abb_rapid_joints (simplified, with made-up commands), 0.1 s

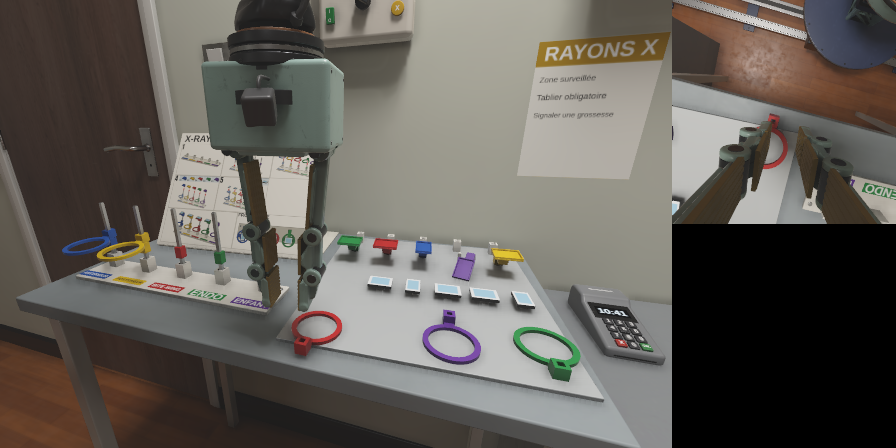R joints 32 21 140 4 19 137, 433 -239 97, 1 2 -100, -13 99 2, 32. Torso joints 50. Camera 135 -400 284, 90 30 -31, 31 -95 -1
MoveAbsJ [31.6,21.4,140.0,4.3,19.1,136.9], v10, fine, tool0;
g_MoveTo 32.1;
Set_torso [50.2];

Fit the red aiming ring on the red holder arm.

MoveAbsJ [32.2,23.6,140.4,-0.1,16.0,147.5], v200, fine, tool0;
